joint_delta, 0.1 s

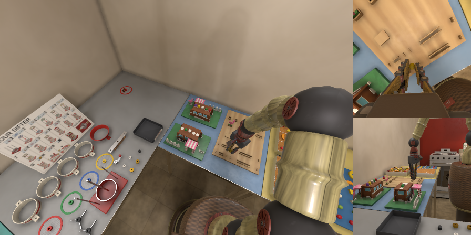R joints 7 10 41 104 0 25 41, 483 -57 77, 0 0 -100, -75 -67 0, 17. Torso joints 273. Base. Camera 49 205 935, 57 12 -81, 21 -98 0

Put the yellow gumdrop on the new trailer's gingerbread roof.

R463481482504499533623498 B500500500
